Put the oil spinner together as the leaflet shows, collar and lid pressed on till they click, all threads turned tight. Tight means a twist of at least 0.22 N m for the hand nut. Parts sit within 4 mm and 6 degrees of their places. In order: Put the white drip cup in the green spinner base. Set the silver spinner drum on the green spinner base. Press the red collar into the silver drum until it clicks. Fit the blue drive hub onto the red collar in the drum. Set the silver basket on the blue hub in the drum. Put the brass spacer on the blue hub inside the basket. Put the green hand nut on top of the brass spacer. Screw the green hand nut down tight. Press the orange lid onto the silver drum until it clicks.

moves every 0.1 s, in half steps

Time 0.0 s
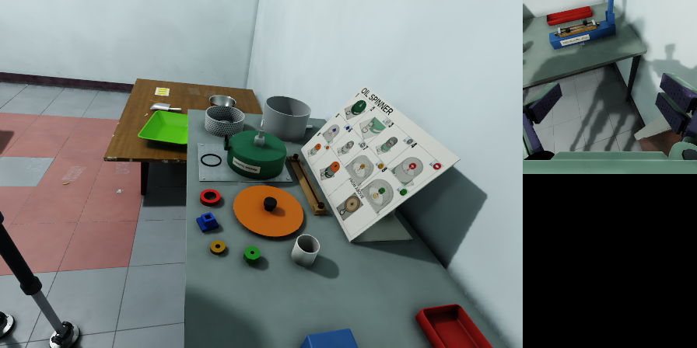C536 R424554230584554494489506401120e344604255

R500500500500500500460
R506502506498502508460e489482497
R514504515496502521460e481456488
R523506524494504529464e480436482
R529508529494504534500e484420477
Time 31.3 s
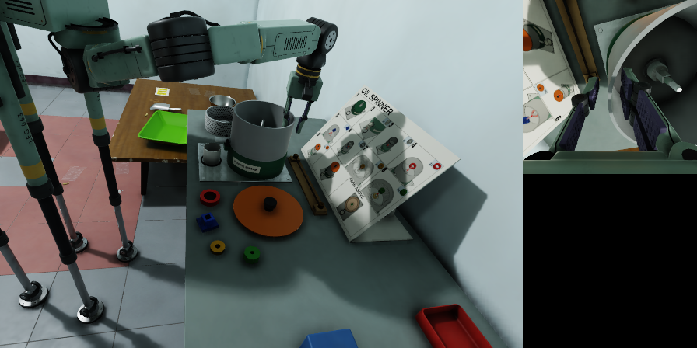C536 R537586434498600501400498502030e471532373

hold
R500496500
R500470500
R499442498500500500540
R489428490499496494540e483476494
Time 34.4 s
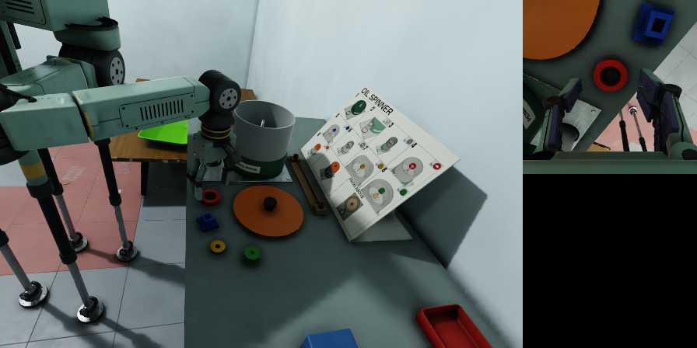C536 R486613385500600500427500432076e411558336

R502538496
R502530499
R500518500
hold
hold
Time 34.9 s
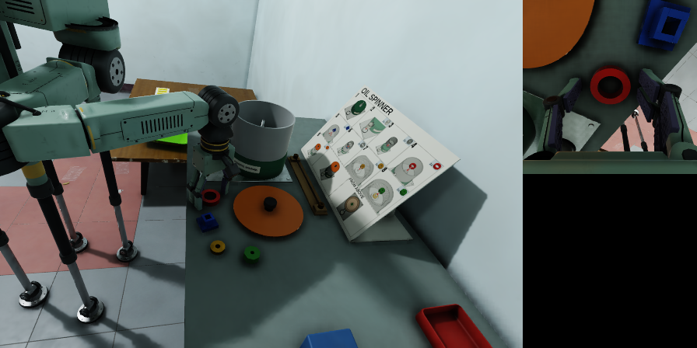C536 R486620385500600500426500432076e410562335

R500500500500500500463
hold
hold
hold
hold
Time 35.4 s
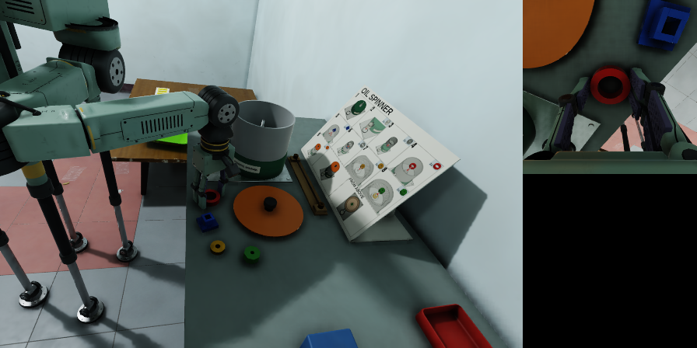C536 R486620385500600500426500432050e410562335

hold
hold
hold
R500496500
R500474500
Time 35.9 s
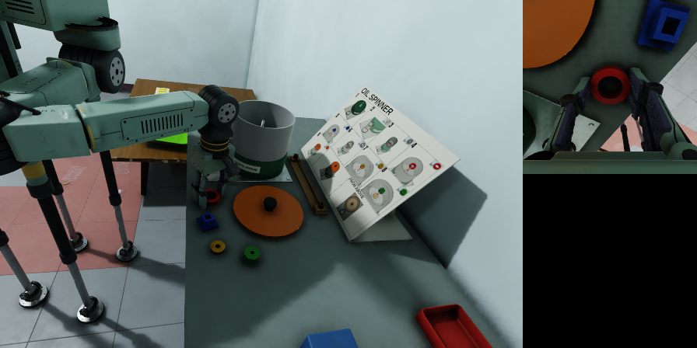C536 R486619385500600500426500432049e410561335

R500450500
R500442500e504476502
R500448500
R500468500
hold
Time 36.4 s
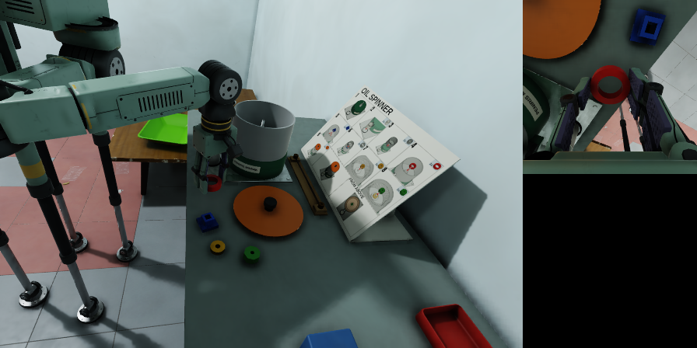C536 R486607385500600500426500432049e411556336

hold
hold
hold
R502470503496490493500
R508438509493482488500
R513414518491476484500
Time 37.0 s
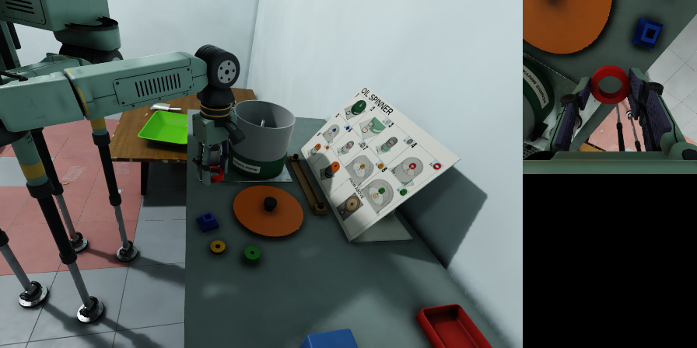C536 R487599386506600497433502426049e410553336

R518408527490472483500
R524406537491470484500
R530408547492468486500
R536418558495470491500e561462517
R542428568499470494500
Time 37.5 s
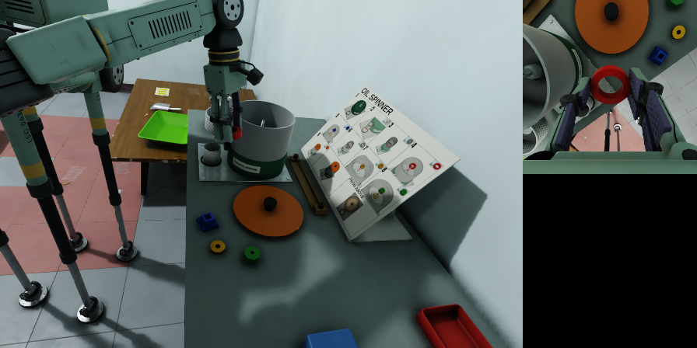C536 R495575399520598494456503410049e420540340

R547442577499470498500
R550452585499468503500
R553466590501468509500
R554478591504470514500
R553494590503470517500
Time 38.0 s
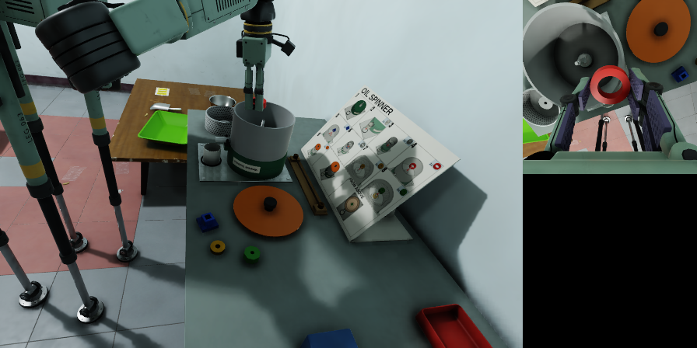C536 R508565422513599499483501401049e445531352

R549510583501472518500
R537534567499476519500
R525554546500480516500
R512562521e532536511
R503556505501496502500e513536495
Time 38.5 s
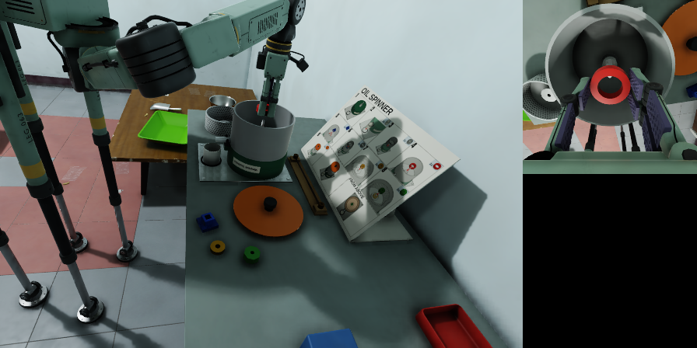C536 R515576435500600500500500400049e463534364

R500532500
hold
hold
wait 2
R500502500
R500508500
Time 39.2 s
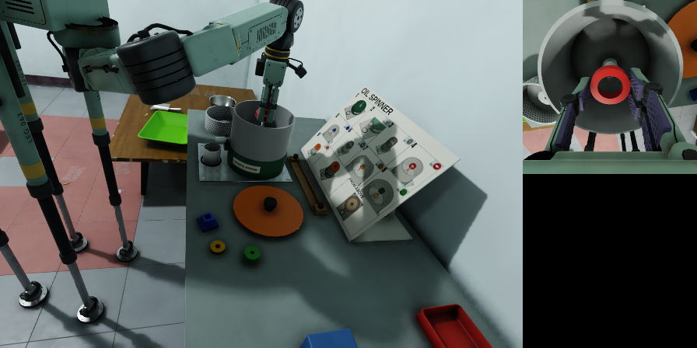C536 R515579435500600500501500400049e464537363

R500524500
R500538500500502500500
R500546500
R500544500
R500534500
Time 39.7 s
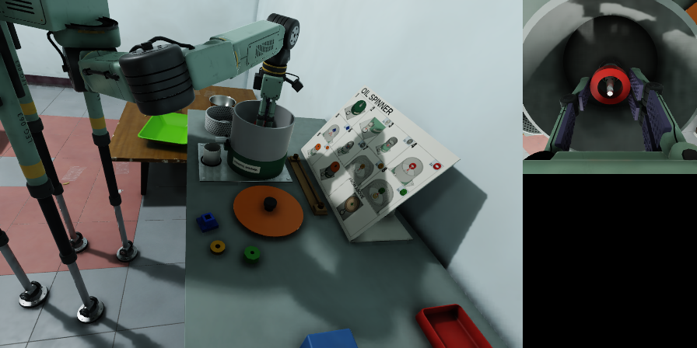C536 R515589435500600500500500400049e464541362

R500526500
R500520500
R500520500
R500520500
R500518500
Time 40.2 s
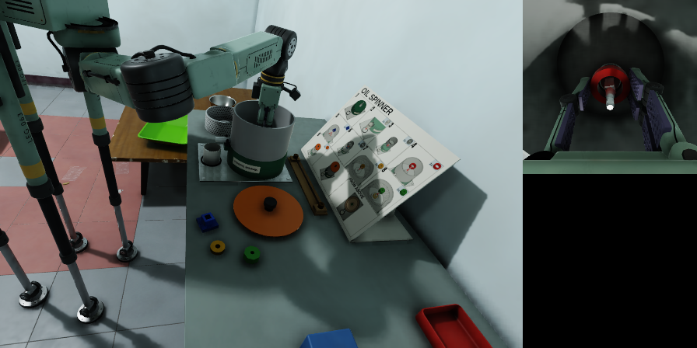C536 R515595435500600500500500400049e465544361

R500518500
R500520500
R500520500
R500518500
R500518500
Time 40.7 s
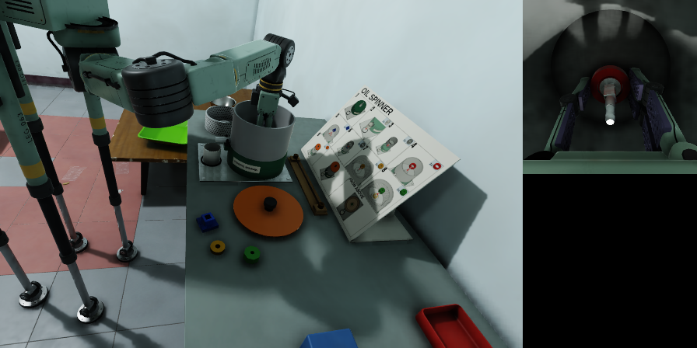C536 R515599435500600500500500400049e465546360

R500522500
R499524498
hold
hold
hold
R500508500
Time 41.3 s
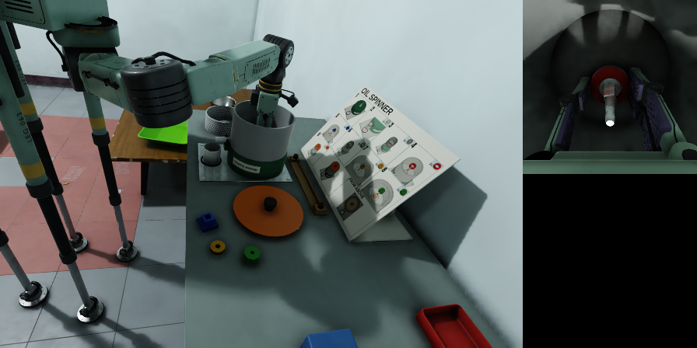C536 R515600435501600500500500400049e465546360

R500498500
R500496500
hold
hold
R500496500498500501518
hold
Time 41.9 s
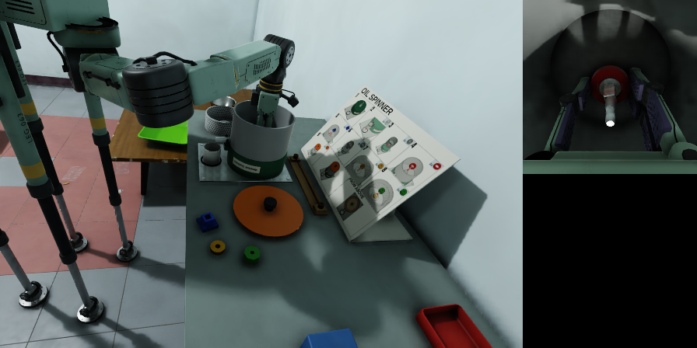C536 R515599435500600500500500400052e465546360

hold
hold
hold
hold
R499484498
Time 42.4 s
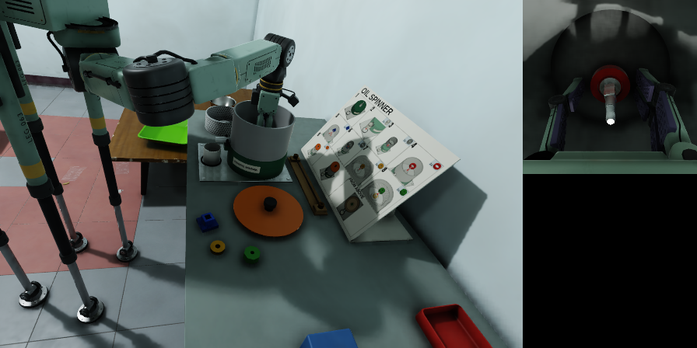C536 R515599435500600500500500400068e465545361

R499454498
R500426500
R500404500
R498402492500502496496e487460505
R492408479501510490500
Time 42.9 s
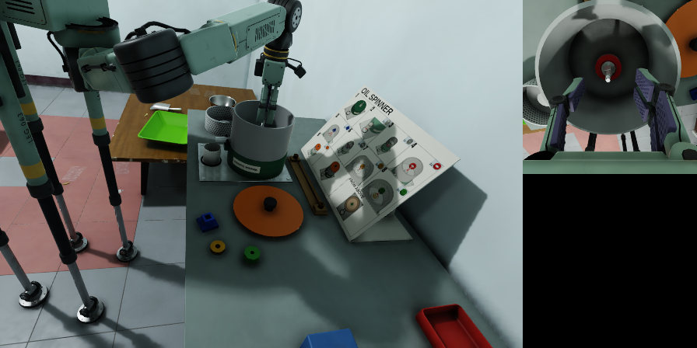C536 R515577434502600500498500400066e463536362

R486432457502518483500
R477456437501522478500
R471474419499526475500
R467488413500528477500
R466498406500528479500
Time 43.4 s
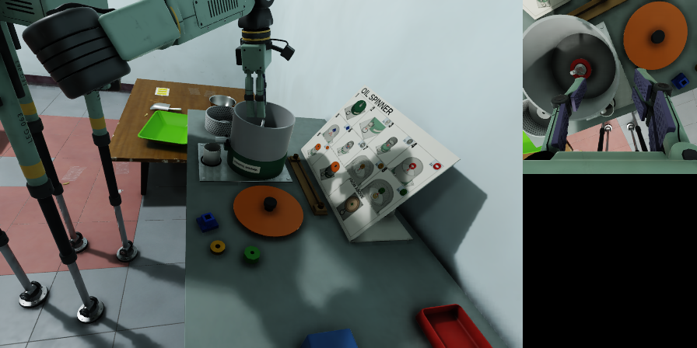C536 R508567414523597498476503403064e442532350

R463506401497530483500e399524450
R462514399497532488500e405528461
R461520398498534492500e404530466
R462528404498532497500
R463540406501532502500
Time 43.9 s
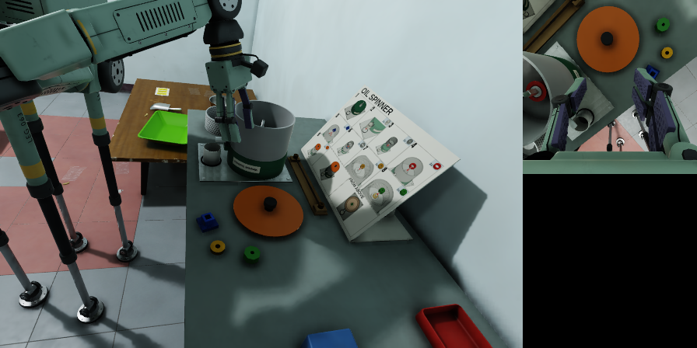C536 R498573388530595488449505414064e416540339

R465552412504532507500
R468564417506532510500
R472572433508530514500
R476578442512530516500
R481582456513528518500
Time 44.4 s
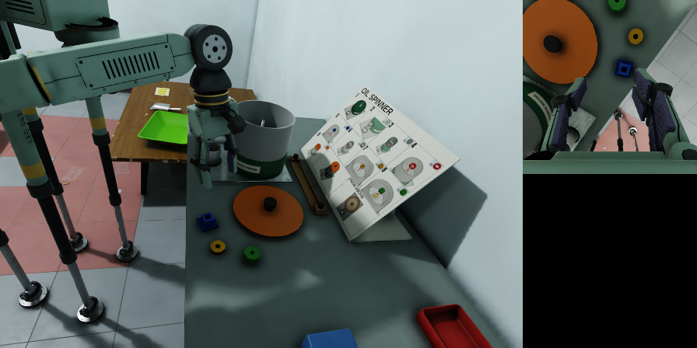C536 R490591368515598490426505433064e402550336

R483586463514528520500
R488580475513524518500e504540495
R493568483514520515500
R495550491510516513500
R498522497
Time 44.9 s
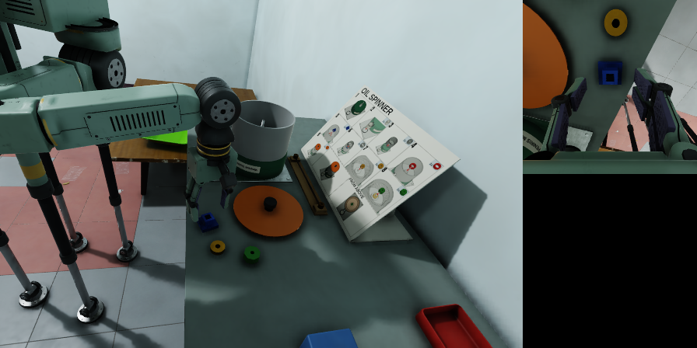C536 R488609363500600500415500448064e402559335

hold
R500498500
hold
R500510500
R500528500
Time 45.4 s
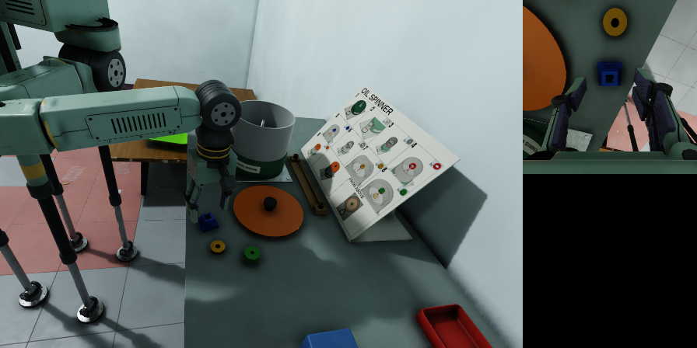C536 R488611363500600500415500448064e403560335

R500538500
R500536500
R500530500
R500528500
R500518500
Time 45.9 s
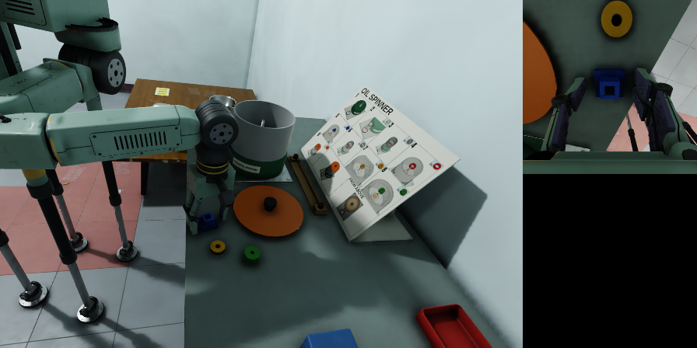C536 R488619363500600500415500448064e402564335

R500508500
hold
hold
R500500500502500499467
hold
hold
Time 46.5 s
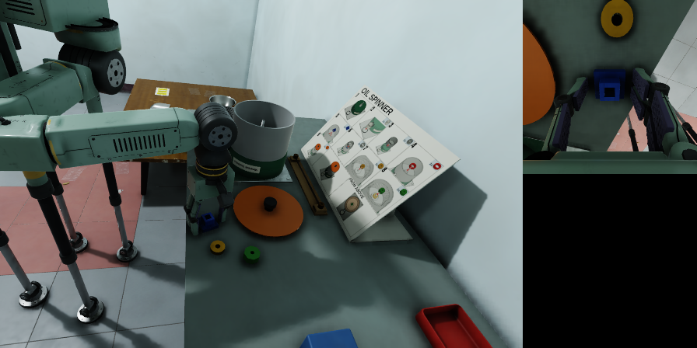C536 R488620363500600501415500448056e402565335

hold
hold
hold
hold
hold
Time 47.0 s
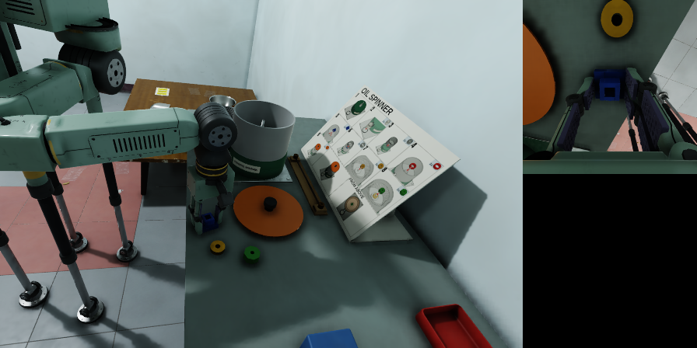C536 R488620363500600501415500448039e402565335

R500486500
R500462500
R500444500
R500442500
R500456500
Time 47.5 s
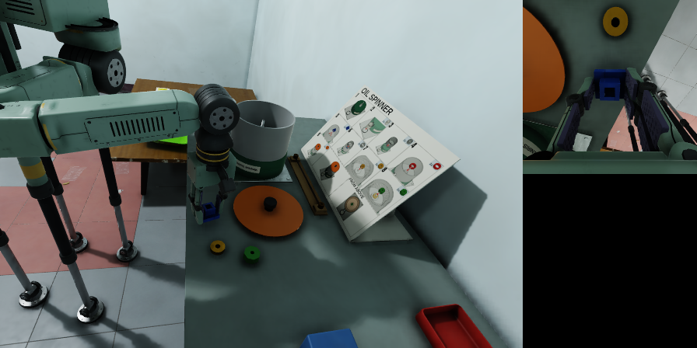C536 R488610363500600500415501448039e402559335

hold
R500496500
hold
hold
R504474507494490494500
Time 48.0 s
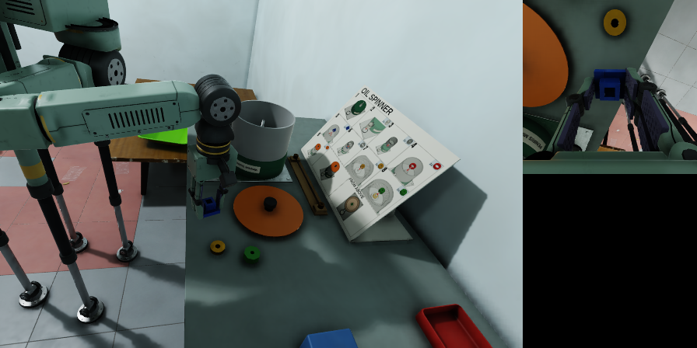C536 R488607363501600500415501447039e402558335

R508448514488480488500e498482501
R510432522486474485500
R512432528486472485500
R517430537486470485500
R519434544487470486500
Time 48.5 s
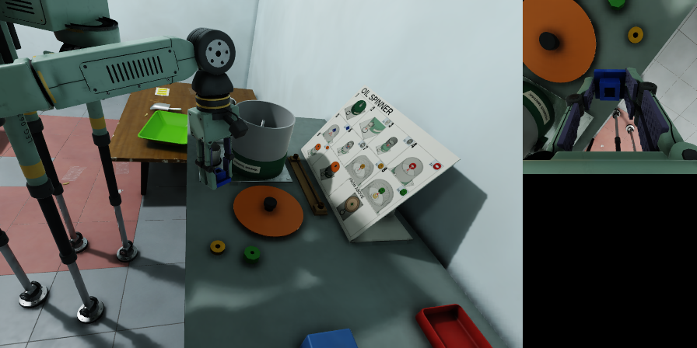C536 R491589371516598489431503428039e403551336

R523438551490470487500
R525438559490468487500
R528444567492466491500
R531450577494464494500
R531460581496466498500
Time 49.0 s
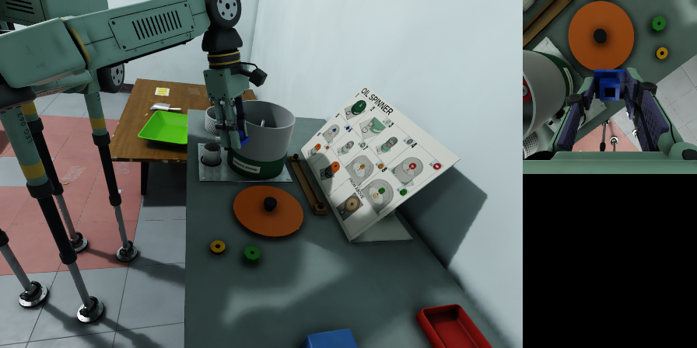C536 R498574389528595489457502410039e414542339

R533462585498466501500
R533468585500466504500
R534472586500464507500e587480530
R532480583500466512500
R531484581502468515500
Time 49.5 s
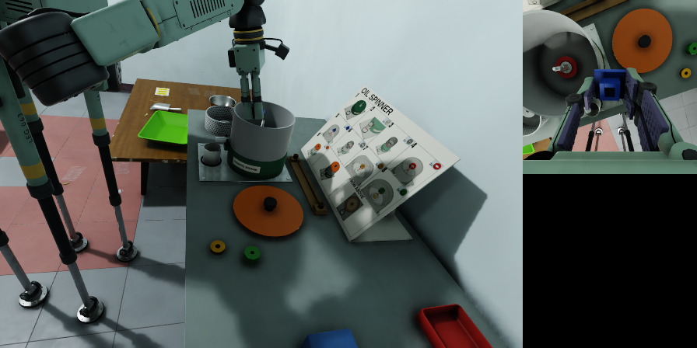C536 R507566412523597496488499401039e436535346

R530488580501470518500
R528496576501472518500
R527506574499470519500
R524518569499472519500
R521534555499476519500
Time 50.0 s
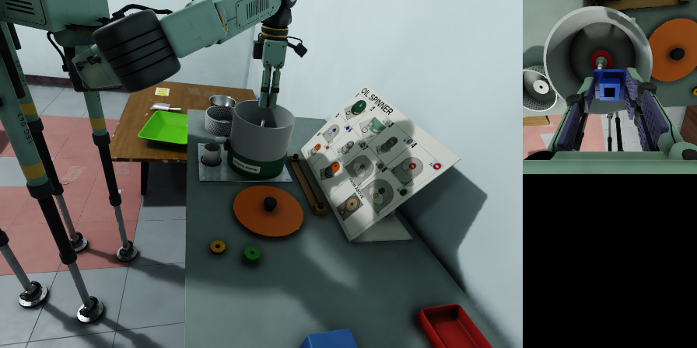C536 R514568431505600500514499401039e458531360

R514548536499482514500
R506554518500490507500
R500550504
R500532500
R500512500
